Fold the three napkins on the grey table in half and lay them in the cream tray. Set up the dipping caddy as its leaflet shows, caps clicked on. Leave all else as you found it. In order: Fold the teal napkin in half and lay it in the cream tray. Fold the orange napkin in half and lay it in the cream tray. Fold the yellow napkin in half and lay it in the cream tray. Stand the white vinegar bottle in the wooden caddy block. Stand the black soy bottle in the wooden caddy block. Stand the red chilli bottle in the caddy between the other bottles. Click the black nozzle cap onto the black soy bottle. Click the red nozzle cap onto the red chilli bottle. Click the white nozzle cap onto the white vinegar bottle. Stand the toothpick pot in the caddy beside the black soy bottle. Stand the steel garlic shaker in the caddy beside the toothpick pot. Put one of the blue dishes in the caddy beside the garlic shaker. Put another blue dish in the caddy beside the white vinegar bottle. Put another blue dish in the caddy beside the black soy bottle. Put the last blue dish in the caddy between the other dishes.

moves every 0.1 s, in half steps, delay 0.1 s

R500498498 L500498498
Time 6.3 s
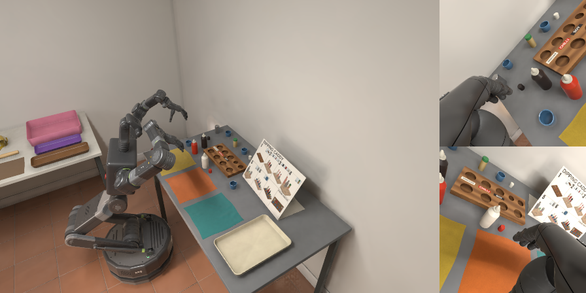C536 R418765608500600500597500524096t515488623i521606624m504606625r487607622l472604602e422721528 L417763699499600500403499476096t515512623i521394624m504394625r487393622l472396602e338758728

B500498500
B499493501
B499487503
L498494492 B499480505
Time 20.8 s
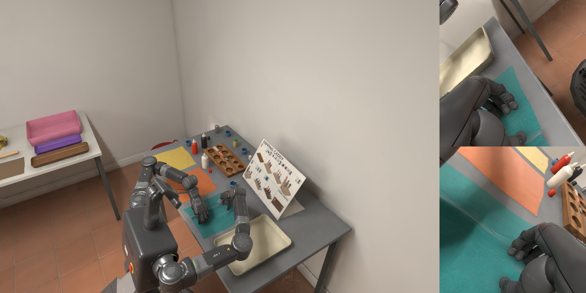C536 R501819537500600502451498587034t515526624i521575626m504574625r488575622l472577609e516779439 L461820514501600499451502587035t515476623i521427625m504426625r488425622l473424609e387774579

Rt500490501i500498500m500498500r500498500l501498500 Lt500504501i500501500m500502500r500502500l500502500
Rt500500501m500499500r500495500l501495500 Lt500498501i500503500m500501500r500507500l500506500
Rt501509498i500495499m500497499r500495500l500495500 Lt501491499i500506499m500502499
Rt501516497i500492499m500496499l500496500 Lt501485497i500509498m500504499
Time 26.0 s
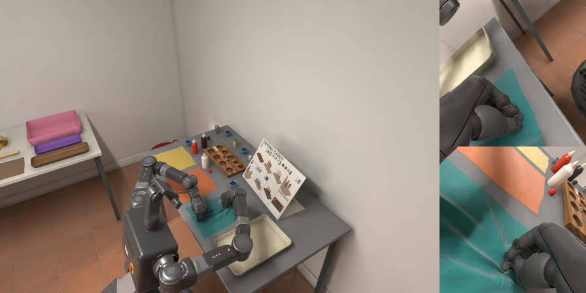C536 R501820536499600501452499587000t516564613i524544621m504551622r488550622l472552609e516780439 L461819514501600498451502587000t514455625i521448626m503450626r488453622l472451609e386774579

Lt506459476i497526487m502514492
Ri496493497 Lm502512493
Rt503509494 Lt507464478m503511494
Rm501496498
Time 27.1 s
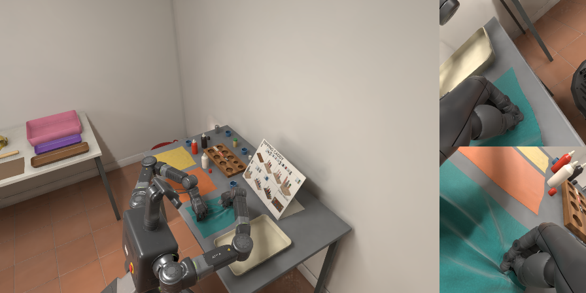C536 R501820536499600501452499588000t517565614i524544622m505550623r488549622l472551609e516780439 L461819514501600498451502587000t514448623i522448626m503453625r488453622l472451609e386774579

Ri495491495m500494497l500499500
hold
Rt503510493
Ri497489494
hold
Ri498488494
Ri498488494
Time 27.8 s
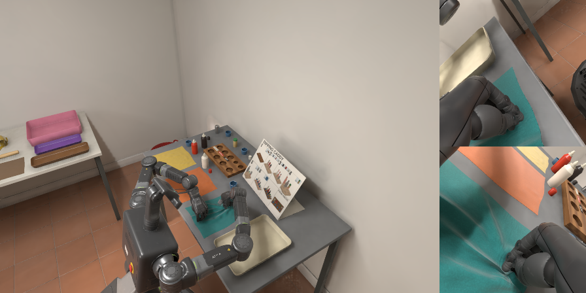C536 R501820536499600501452499588000t514565613i521545622m504550622r488548622l472550609e516780439 L461819514501600498451502587000t514448623i522448626m503453625r488453622l472451609e386774579

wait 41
L497496497500500500500
L498490498498500498500t507466479i496524489
L498486500t505478487i497517492m501505496r499496500l499496500
L500490500t502503498i499502497m500493500r499489501l499490500
Lt502516501i498489500m499486501r500485501l500483501
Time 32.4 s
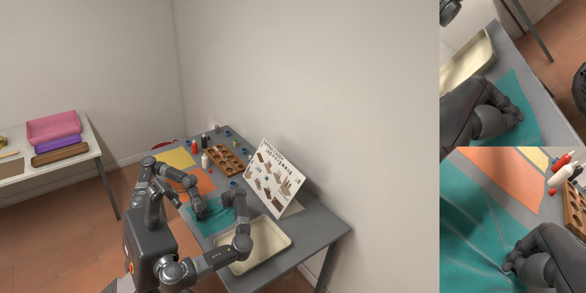C536 R501820537499600501452499587000t514565613i521545622m504550623r488548622l472550609e516780439 L461818514502600497451504587000t514449623i524449626m503453625r487451622l472449609e385774579

Lt501519502i497487500m500489501r501490500l500489500
Lt501519503m500491501r501492499l500493500
Li499496500m501494500r500496499l501497499
Lm501495500
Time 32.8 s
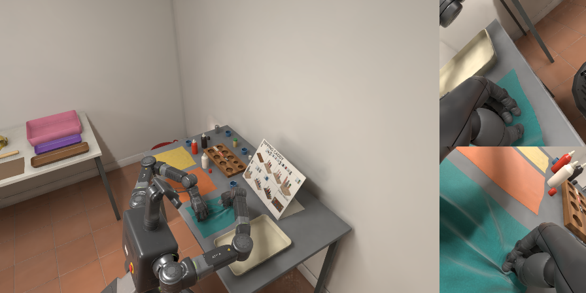C536 R501820536499600501452499587000t514565613i521545622m504550623r488548622l472550609e516780439 L461818514502600497451503587015t515468624i521436626m503440625r488437622l471435610e385774579

hold
L500498500t500502500i500498500m500497500r500498500l500498500
R500494498 L501496506t500506500i500494500m500495500r500495500l500495500
R500492498 L502494510t500503500i500497500m500497500r500497500l500497500
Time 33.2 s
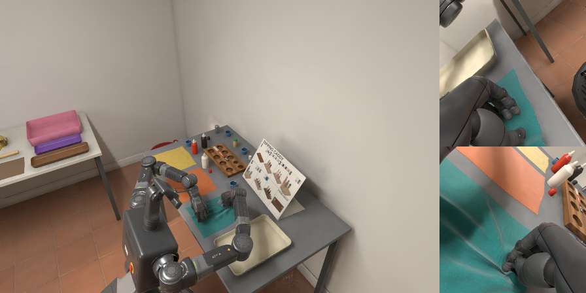C536 R501820536499600501452499588000t514565613i521545622m504550623r488548622l472550609e516780439 L461818515502600497451503587020t515470625i521436626m504435625r488435622l472433609e385774579

R500490498 Lt500507500i500493500m500493500r500493500l500493500
R499490496 Lt500511500i500490500m500489500r500489500l500490500
R499490496
R500490498 Ll500494500
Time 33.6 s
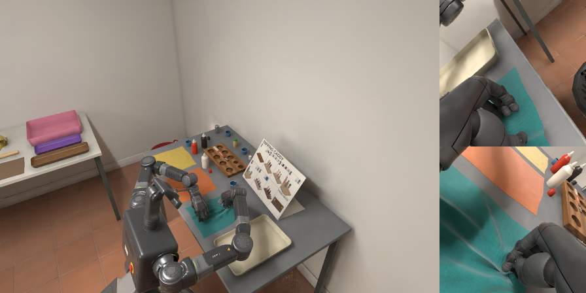C536 R501819536499600501452499588000t514565613i521545622m504550623r488548622l472550609e516779439 L462818516502600497451504587036t515478625i521428626m504427625r488427622l472425609e385774579

R500490498 L498500498l500498500
R498490498 L498502498
R497490497 L500506498
R499490496 L500508498
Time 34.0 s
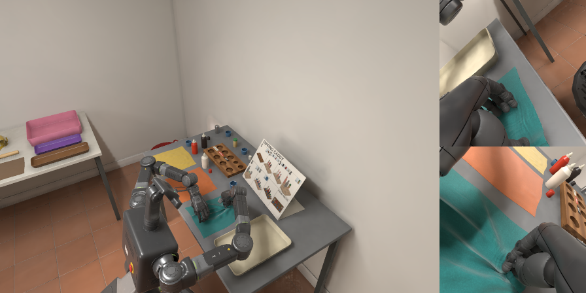C536 R501817537499600501452499588000t514565613i521545622m504550623r488548622l472550609e516778439 L461818516502600497451504587048t515484625i521422626m504421625r488421622l472419609e385774579

R500492498 L500508498
R502492498 L500506498
L500506498
L500508498
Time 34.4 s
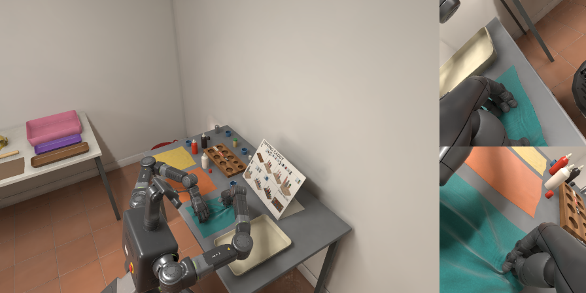C536 R501816536499600501452499588000t514565613i521545622m504550623r488548622l472550609e516778439 L461819516502600497451503587048t515485625i521422626m504421625r488421622l472419609e385774579

Rt504508495i499489494m501495498r500503500l500502500
Rt503502500i499493496m500497499l500503500 Lt499500500
Rt502495504i501497497m500500499
Rt501488508i502502499m500502500
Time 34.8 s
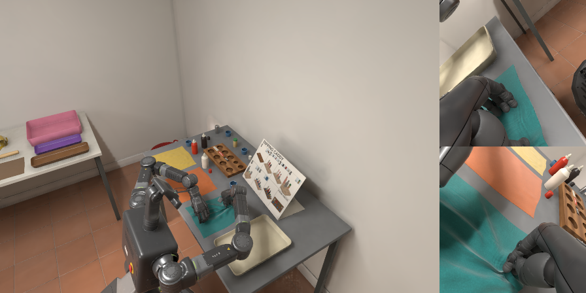C536 R501816536499600501452499588000t513565613i520545622m503550623r488550622l472552609e516778439 L461819516501600498451503587048t516485624i521422626m504421625r488421622l472419609e385774579

Rt499483510i501506501m500504501 Lt499499500i500502500m500502500r500502500l500502500
R498496498t498480510i501506501m499504502r500502500l500502500 Lt500496500i500503500m500501500r500507500l500506500
R498492498t498477510i502507501m499504502r500503500l500503500 Lt500488499i500507499m500503500l500506500
R500490498t498474509i501514502m499510502r500508500l500507500 Lt501477496i500512498m500506499r500505500l500505500
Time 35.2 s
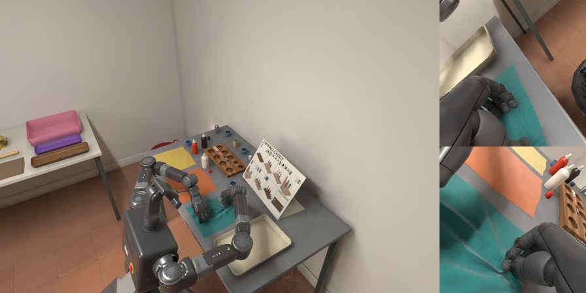C536 R501816536499600501452499588000t514562618i523548621m503552623r488552622l472554609e516778439 L461819516501600498451502587046t516484624i521424626m504423625r488425622l472423609e385774579

R500488498t497477507i503511502m500506501r500503500l500503500 Lt502469492i500515496m500508498r500503500l500503500
R502490498t497475506i502511502m500509501r500507500l500507500 Lt503465489i500515496m500509497r500503500l500503500
R499490496t497472506i502514502m499512501r500507500l501508500 Lt499511503i500493502m500500501r500499500l500499500
Rt498479503m501511501r500509500l501508500 Lm500498502
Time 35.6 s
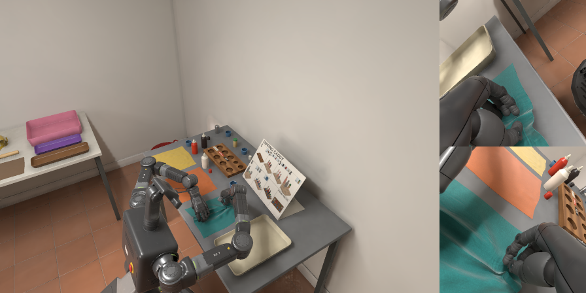C536 R502815536499600501452499588003t512541625i526560623m502559624r488559622l472561609e516777439 L462820516501600497451503587004t518454617i521440622m504431623r488430622l472427609e385775579

Rt500489500i499506501l500506500 Lt498524506i500485503m500496503
Rt501495499i498501501m501502500 Lt499515502i500489501
Rt502499499i498499501m500499500l500501500 Lt499513502i501495501m500501500r500502500l500501500
Rt502497499i498502501m500502500r500504500l500504500 Lt499512502i500501500m500501500
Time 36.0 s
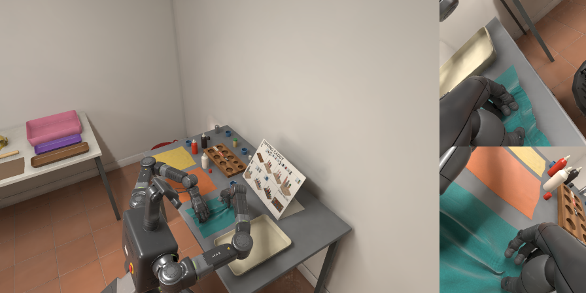C536 R501814536499600501452499588025t512527626i524567624m503568625r488566622l472568609e516777439 L462820516502600497451504587029t516471623i521425625m504428625r488427622l472426609e385775579

Ri498503501 Lt499504502i500502500r500504500l500504500
Rt501497500 Lt500496500i500505499m500503499r500504500l500504500
Rt501499500i499501500 Lt500489498i500508498m500504499l500504500
Lt500492498i500506499r500502500
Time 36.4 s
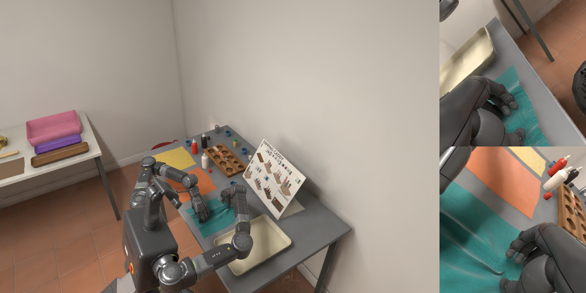C536 R501814536499600501452499588030t513524625i522570625m503569625r488570622l472572609e516777439 L462820516502600497451503587027t516471623i521427625m504430625r488431622l472429609e385774579

Rt501497499i499503500m501503500r500503500l500503500 Lt501488497i500507499m500504499r500502500l501502500
Lt501488497m500504499r500502500l501502500
Lt500493499r500502500l500503500
Lt499502501i500501500m500501500r500503500l500503500
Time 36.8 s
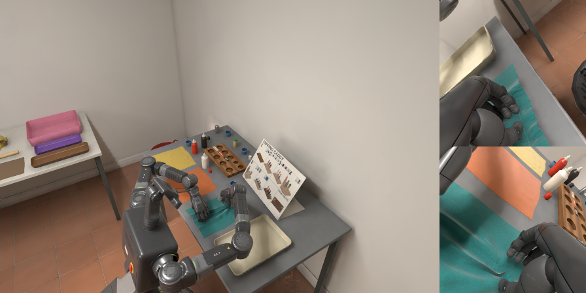C536 R501814536499600501452499587034t514522624i521572625m504572625r488572622l472574609e516777439 L462820516502600497451503587009t516459620i521435624m504435624r488434622l473432609e385775579

Lt499506503i500499501m500501501r500503500l500503500
Lt499506502i500498501m500500501r500503500l500503500
Rt501497500i500503500m500503500r500503500l500503500 Lt500505502l500501500
Lt500507502m500499501r500499500l500499500
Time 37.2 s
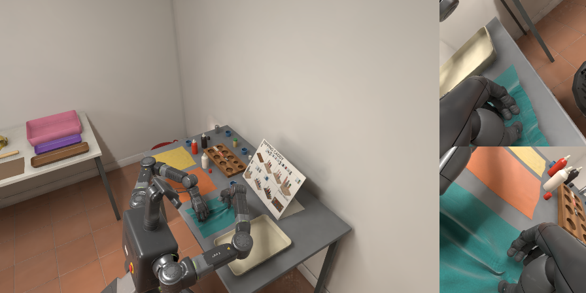C536 R501814536499600501452499588036t514521624i521573625m504573625r487573622l472575609e516777439 L462820516502600497451504587010t516461622i521436624m504436624r488438622l472436609e385775579

Lt499510502i500498501m500498501r500496500l500496500
Rt500499500 Lt499511502r500495500l500496500
Rt500499500i500501500m500501500r500501500l500502500 Li500500501m500500501r500499500l500499500
Lt499510503m500500501
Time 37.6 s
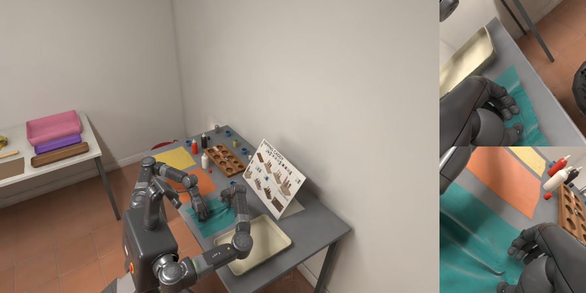C536 R501814536499600501452499588042t515518624i521575625m504575625r487576622l472577609e516777439 L462820516502600497451504587013t515464622i521436625m504436625r488435622l472433609e385775579

Rl500501500 Lt500505502i500502500m500502500r500503500l500503500
Lt501496499i500503499m500502499r500506500l500506500
Lt502483495i500510497m500506498
Lt503478491i500512496m500507497r500504500
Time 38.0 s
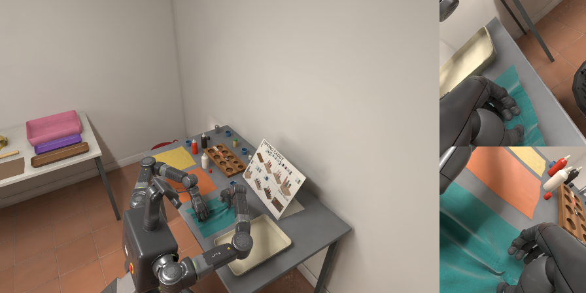C536 R501814536499600501452499588043t515518624i521576625m504576625r487577622l472579609e516777439 L462820516502600497451503587011t515465623i521439624m504438625r488439622l472437609e385775579

Lt502478491i499510496
Lt502485493i499509497m500506499r500502500l500502500
Lt501489495i499508497r500502500
Lt501492497i500507498m500502500r500503500l500503500
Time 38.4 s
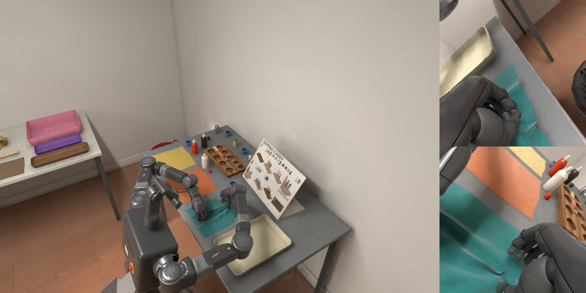C536 R501814536499600501452499587043t515518624i521576625m504576625r487577622l472579609e516777439 L461820516502600497451504587000t516451619i520444623m504444622r488441622l472439609e385775579

Lt501495499i500506499r500503500l500503500
Lt501500501i500503500m500499501r500503500l500503500
Lt501504502i500502500
Lt501505502i500501500r500502500l500502500
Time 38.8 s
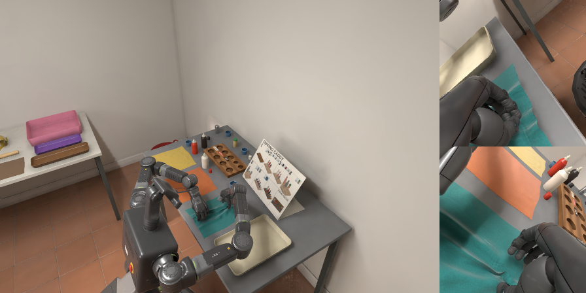C536 R501814536499600501452499587043t515518624i521576625m504576625r487577622l472579609e516777439 L461820516502600497451504587000t515452620i521444624m504445623r488445622l472443609e385775579

L499500496t500513504i500495502m500495502r500494500l500494500
R500500498 L499496496i500493502r500493500
R500502498 L500490498t500509502i500492502
R501506496 L500486498t500508501i500494501
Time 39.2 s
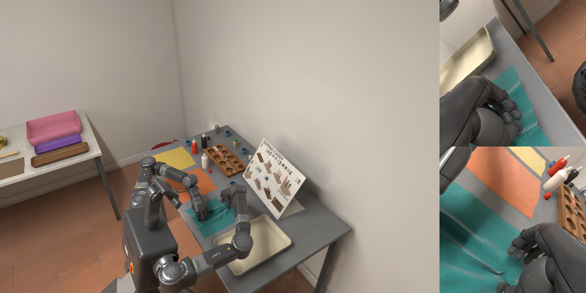C536 R501814536499600501452499588043t515518624i521576625m504576625r487577622l472579609e516777439 L461820516502600497451504587007t515462624i521441625m504441625r488440622l472439609e385774579

R501508496 L500484498t500508501i500496500m500496500r500496500l500496500
R501510496 L499484496t500507501i500496500m500494500r500494500l500493500
R499510496 L499486496t500503500i500499500m500496500r500496500l500496500
R499510496 L500488498t500506500i500494500m500493500r500493500l501493500
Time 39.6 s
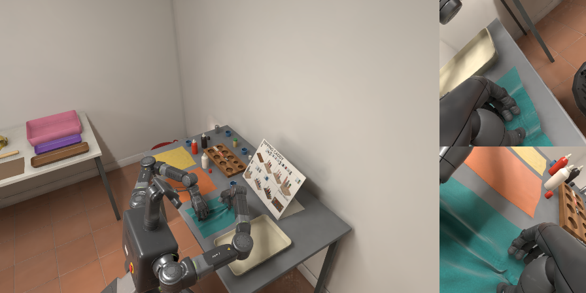C536 R502816536499600501452499587043t515518624i521576625m504576625r487577622l472579609e516778439 L462817516502600497451504587020t515471625i521435626m504437625r488436622l472434609e385774579

R499512496 L500490498t500502500i500498500m500497500r500498500l501498500
R501512496 L500494498t500507500i500493500m500493500r500493500l500493500
R501510496 Lt500510500i500490500m500490500r500490500l500490500
R501506496
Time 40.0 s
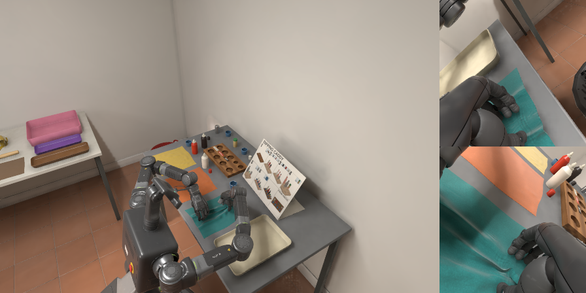C536 R502819536499600501452499587043t515518624i521576625m504576625r487577622l472579609e516779439 L461816516502600497451503587029t515475625i521431626m504431625r488431622l473429609e385773579

R499502496
hold
hold
Rt500499500
hold
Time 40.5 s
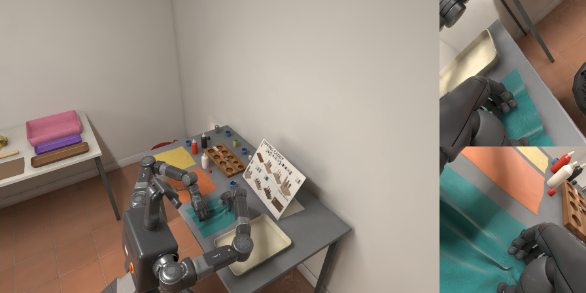C536 R502819536500600501452499587043t515518624i521576625m504576625r487577622l472579609e516780438 L461816516502600497451504587048t515484625i521422626m504422625r487421622l473420609e385773579

Rt500500501i500499500m500499500r500498500l500499500
Rt500502500r500495500l500494500
Rt501507500i500497500m500498500
Rt501509499i500496500m500498500r500496500
Rm500498500l500498500
Rt500509499i500497500m500497500r500497500l500498500
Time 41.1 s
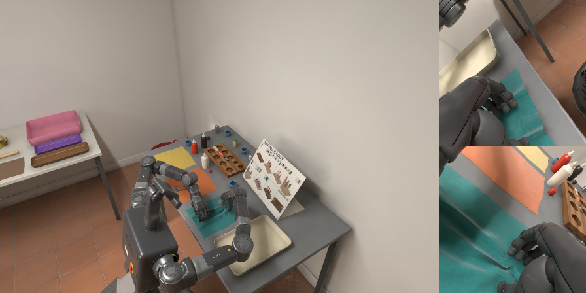C536 R502819536500600501452499588038t515520624i521573625m504574625r487572622l472573609e516780438 L462816516502600497451503587048t515484625i521422626m504422625r487421622l473420609e385773579

Rt500508499i500497500r500497500l500497500
Ri500497500m500497500
Rt500507499i500497500m500497500r500497500l500497500
Ri500497500l500497500
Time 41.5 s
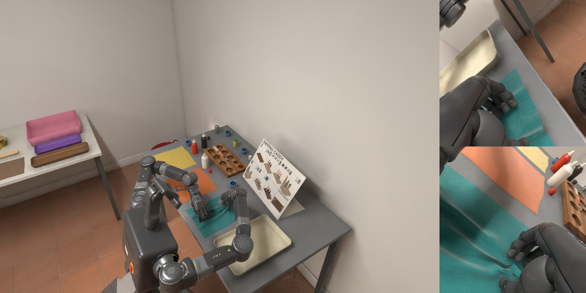C536 R502819536500600501452499588029t515526624i521570625m504571625r487568622l472570609e516780438 L462816516502600497451504587048t515484625i521422626m504422625r487421622l473420609e385774579

Rt501506499m500497500r500497500
Rt501506499i500497500r500497500l501497500
Rm500497499
Rt500504499i500497499r500498500l500497500
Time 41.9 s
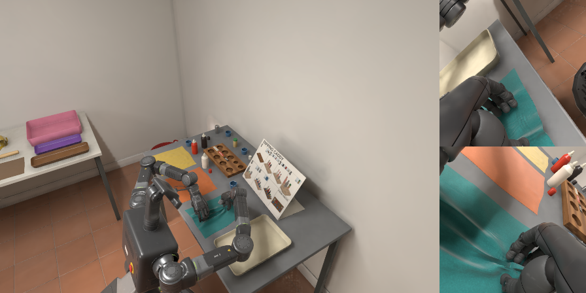C536 R502820536500600501452499587019t516532623i521566625m504568625r488564622l472567609e516780438 L461816516502600497451504587048t515484625i521422626m504422625r487421622l473420609e385774579

Rm500497500r500498500
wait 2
Rt500501500i500499500r500499500l500499500
hold
Rt500501500m500498499
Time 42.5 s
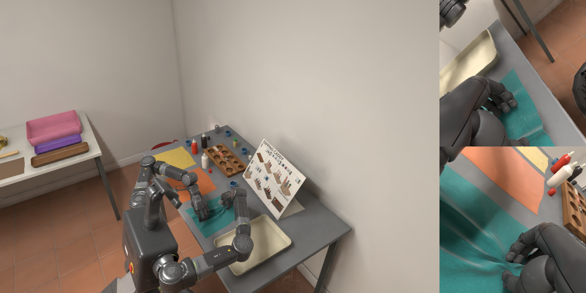C536 R502820536499600502452498587013t516536622i521563624m504566625r488562622l472564609e516780438 L461816516502600497451504587048t515484625i521422626m504422625r487421622l473420609e385773579

Rt500501500i500499500r500499500l500499500
Rm500498500
Rt500501500
Ri500499500m500499500
Rt500501500i500499500r500499500l501499500
Rm500498500
Rt500501500i500499500
hold
Rt500501500i500499500r500499500l500499500
Rt500501500i500499500m500498500
hold
Rt500501500i500499500r500499500l500499500
Rt500501500i500499500m500498499
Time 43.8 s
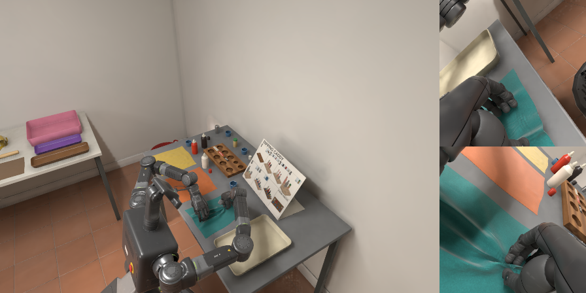C536 R502820536499600501452498587007t516539622i521560624m504562625r488559622l473560609e517780438 L461816516502600497451504587048t515484625i521422626m504422625r487421622l473420609e385773579

Rr500499500
Rt500505498i500497499m500497499l500499500
Rt500509497i500495499m500496499r500499500
hold
Rt501507498i500495499
Rt501506498m500498500r500499500l500499500
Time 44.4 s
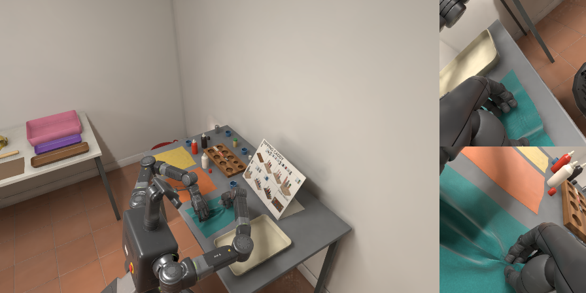C536 R502820536499600501452499588000t515543621i521558624m504559624r488558622l473559609e517780438 L462816516502600497451503587048t515484625i521422626m504422625r487421622l473420609e385773579

Rm500497500r500498500
Rt502507498i499495499l500498500
Ri499494498
Rt502508497m500497499r500499500
Ri500493498m500496499r500498500l500499500
Rl500499500
hold
Rt502509497l500499500
hold
Rl500499500
Rt502510497r500499500
Ri499492497m500496498 L501500496
L503502495
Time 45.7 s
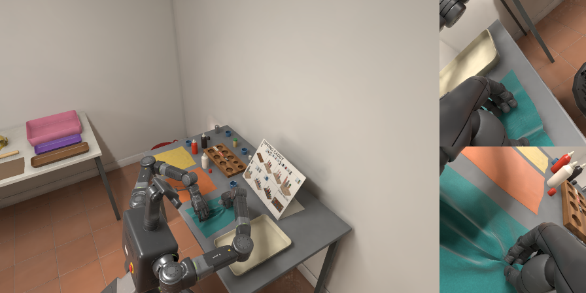C536 R502820536499600501452498587000t515543622i521558625m504558625r488554622l472556609e517780438 L461816516502600497451503587048t515484625i521422626m504422625r487421622l473420609e385773579

Rl500499500 L505504493502500502500
Rt502510496 L506506490
L506506490
L507506492
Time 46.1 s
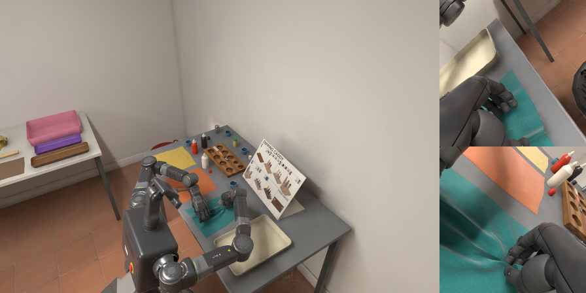C536 R502819536499600501452499587000t515543622i521558625m504558625r488553622l472555609e517780438 L462817515501600498451502587048t515484625i521422626m504422625r487421622l473420609e387774579

L503506495
L501508496
L499508496
L499506496
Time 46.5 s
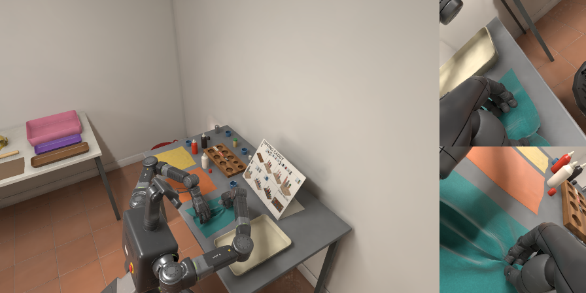C536 R502819536499600501452499587000t515543622i521558625m504558625r488553622l472554609e517780438 L463819515501600498451502587048t515485625i521422626m504422625r487421622l473420609e388774579

L500504498
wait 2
L499502496t500498500i500502500m500501500r500501500l500501500
L501502496t500497500i500503500m500503500r500503500
L501502494t500492499i500504499m500502499r500506500l500506500
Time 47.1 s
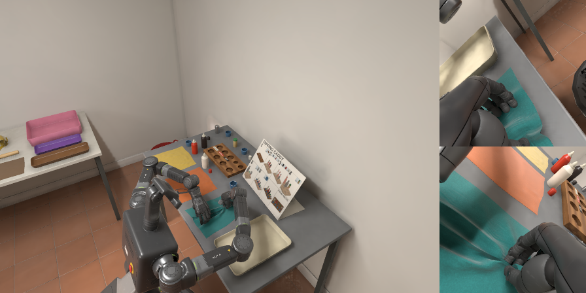C536 R502819536499600501452499587000t515543622i521558625m504558625r488553622l472554609e516780438 L463819514501600498451502587048t515485625i521423626m504422625r487422622l473420609e389775579

L503502493500500500500t501485498i500506499m500503499
Lt501478496i500508498m500503499r500504500
L503502493i500507499m500504500l500502500
L501500494t501487497i500506499m500505499r500504500l500504500
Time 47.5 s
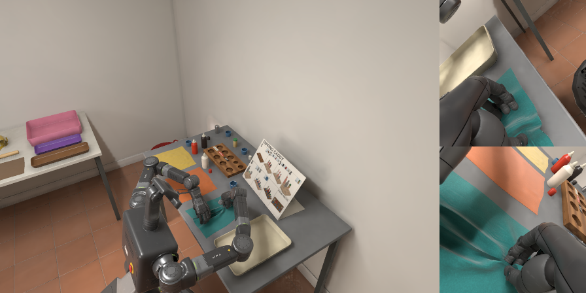C536 R502820536499600501452499587000t515543622i521558625m504558625r488553622l472554609e516780438 L464820514501600499451501587032t515474623i521429625m504426624r488427622l473425609e389775579

L501498494i500505500m500505500r500505500l500505500
Lt500497500m500504500r500505500l500505500
R500500498 L501498496t500501501m500503500r500504500l500504500
L501498496t500503502m500502500r500504500l500504500
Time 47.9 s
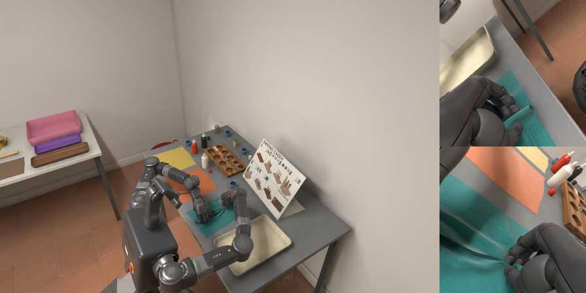C536 R502819536499600501452499587000t515543622i521558625m504558625r488553622l472554609e516780438 L464820513501600498451502587013t516462621i521436624m504431624r488433622l472431609e390775579

L503498493
Lt499505502i500499501r500501500l500501500
L503498493t499509502i500497501m500501501r500497500l500497500
hold
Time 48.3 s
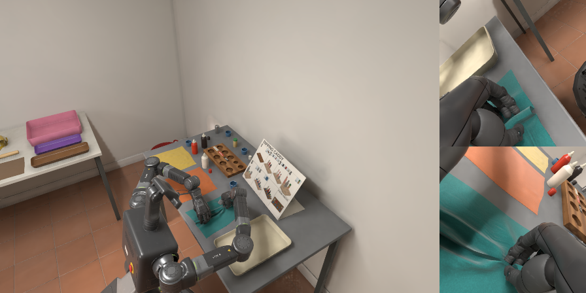C536 R502819536499600501452499587000t515543622i521558625m504558625r488553622l472554609e516780438 L464820512501600498451502587015t516465623i521436624m504433624r488436622l472434609e391775579

L501498494t499506502i500499501r500499500l500499500
L501500496t500500501r500504500l500504500
L501500496t500492498i500504499m500501499
L501500496t501484496i500508498m500504499r500505500l500505500
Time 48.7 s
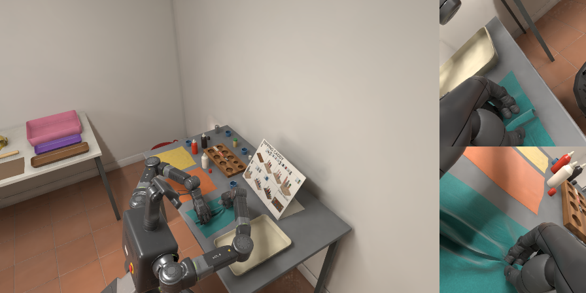C536 R502819536499600501452498587000t515543622i521558625m504558625r488553622l472554609e516780438 L465820512501600498451502587020t515470624i521434626m504434625r488435622l472433610e392775579

L503500493t501483495i500508498m500504499
Lt501490497
L501498494t500495498i500504499m500503499r500502500l500502500
L501498494r500502500l500502500
